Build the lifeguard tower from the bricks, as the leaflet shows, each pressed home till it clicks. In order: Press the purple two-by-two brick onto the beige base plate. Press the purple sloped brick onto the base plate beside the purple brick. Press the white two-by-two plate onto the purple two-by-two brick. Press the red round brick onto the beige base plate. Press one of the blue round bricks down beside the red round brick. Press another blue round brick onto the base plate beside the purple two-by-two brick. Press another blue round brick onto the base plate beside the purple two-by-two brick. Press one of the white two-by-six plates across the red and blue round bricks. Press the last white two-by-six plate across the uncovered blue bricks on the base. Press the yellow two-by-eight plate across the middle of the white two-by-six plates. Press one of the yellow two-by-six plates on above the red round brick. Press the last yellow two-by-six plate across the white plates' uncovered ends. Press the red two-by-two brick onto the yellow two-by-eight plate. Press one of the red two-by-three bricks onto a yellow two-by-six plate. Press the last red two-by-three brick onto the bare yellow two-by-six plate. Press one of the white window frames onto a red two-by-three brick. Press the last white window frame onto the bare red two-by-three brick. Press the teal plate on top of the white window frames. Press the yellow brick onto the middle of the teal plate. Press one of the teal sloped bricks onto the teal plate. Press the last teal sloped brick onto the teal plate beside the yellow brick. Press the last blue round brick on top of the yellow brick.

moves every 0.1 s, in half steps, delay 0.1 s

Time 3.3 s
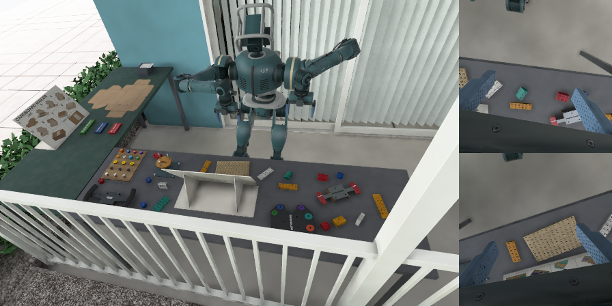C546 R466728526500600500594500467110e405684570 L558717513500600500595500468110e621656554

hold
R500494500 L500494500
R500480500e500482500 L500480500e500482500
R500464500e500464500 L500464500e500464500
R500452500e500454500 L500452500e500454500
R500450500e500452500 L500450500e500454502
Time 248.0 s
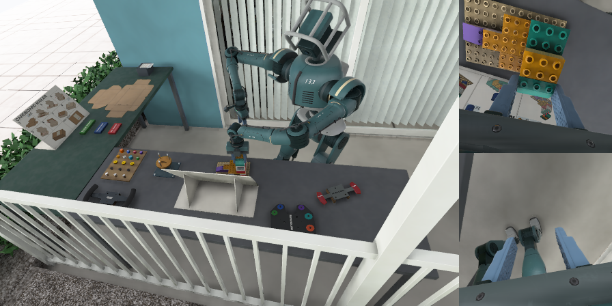C546 R482758554500600500461500592056e478679626 L476757479500600498599499487046e541689445

L504536498
L504538498
L504540498
hold
L504542500
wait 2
L502522498
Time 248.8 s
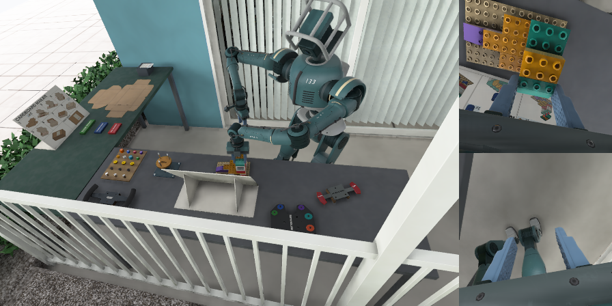C546 R483758554499600500461500592056e477679626 L476757479499600498599500487046e541689444

L500506498
L500502500
L500500500500500498510
L500500500500500498509
hold
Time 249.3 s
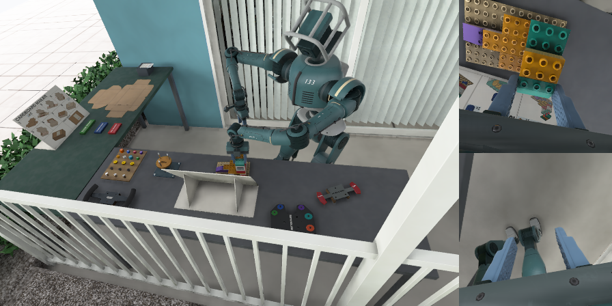C546 R482758554500600500461500592056e478679626 L475757479500600498599500487052e541689444

hold
hold
L500488500
L502474500502500500500e502478494
L504464498e502474492
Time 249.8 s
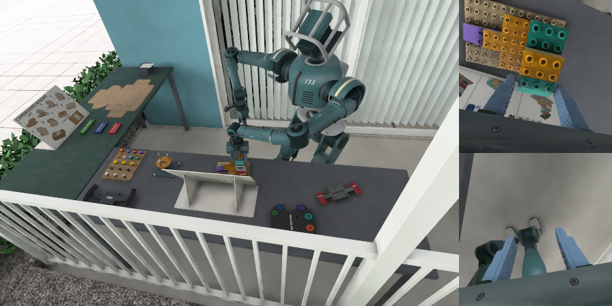C546 R482758554500600500461500592056e478679626 L475755479501600498599499487055e541689445

L512464496502502500500
L536470489502508500500
L567482479500510500507
L591496470500512502500
L601508468502514500500
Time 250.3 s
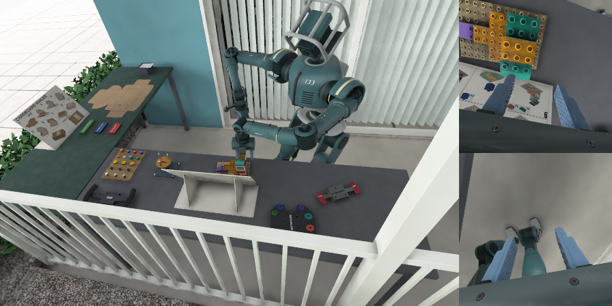C546 R482758554500600500461500592056e478680626 L486748476500600499598500482061e547683437

L607514466502516500500e581498433
L607514466500516500500e584496441
L607514466500514500500e588498447
L607514466500514498500
L605514466500516498500
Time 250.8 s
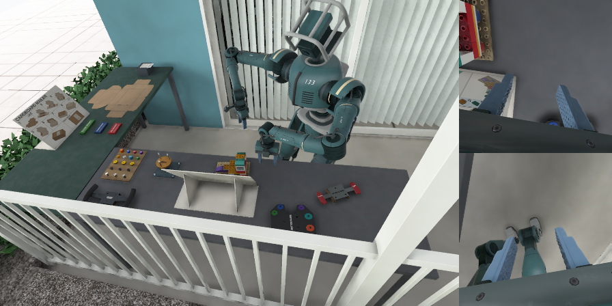C546 R482758554500600500461500592056e478680626 L514751467499600500595501469062e569683420

L608516464500516498500
L606514462500514498500
L606514456500514498500
L602514452500514498500
L600514448498516500500
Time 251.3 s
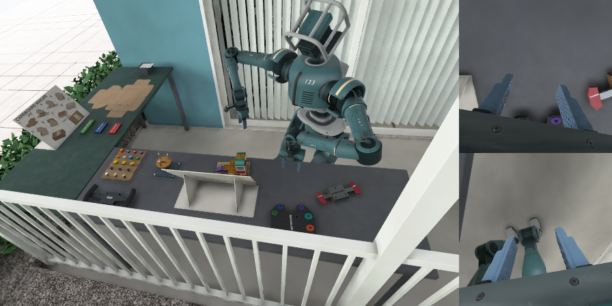C546 R482758554500600500461500592056e478680626 L542755456500600501590500456062e597684411

L596512444498516500500
L596512440500514498500
L593512436500514498500
L591512430498516500500
L585512425498516500500
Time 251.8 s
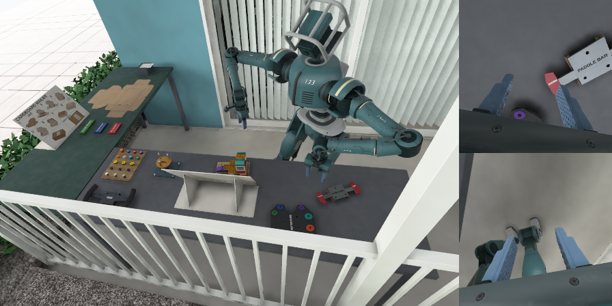C546 R482758554500600500461500592056e478680626 L567758440500600500583501444062e634685417

L583512423498514498500e596498564
L577510419500514498500e578502559
L575510417500516500500e564502555
L574510411498516500500e548500546
L572510411498516500500
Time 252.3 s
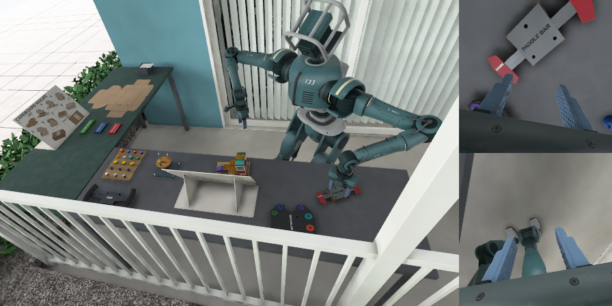C546 R482758554500600500461500592056e478680626 L588761419500600500574501433062e658684432

L568510409500516500500
L568510411500514498500
L568508411498514500500e506502508
L570510411498516500500e504504504
L570510411498516500500e496504496
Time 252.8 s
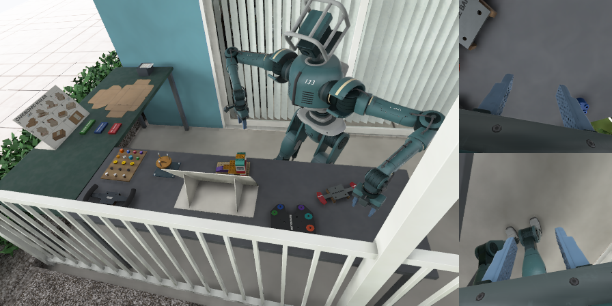C546 R482758554500600500461500592056e478680626 L606763395500600501565501424062e663684438

L566510411498516500500e488502488
L566508411498516500500e483504481
L568510411498516500500e473504471
L568510413498514498500e467504467
L568512411498514498500
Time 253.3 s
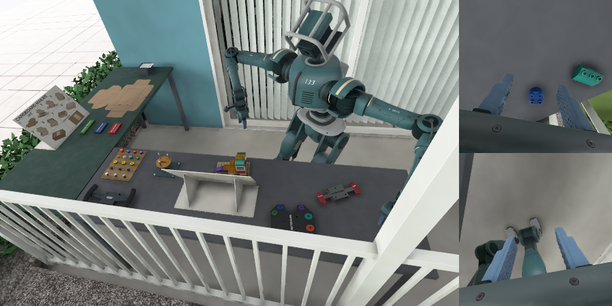C546 R482758554500600500461500592056e478680626 L624766372499600500553501415062e660685434

L561520416500514500500
L553526430500514500500
L536526451498510498500
L517524475496506498500
L506516492
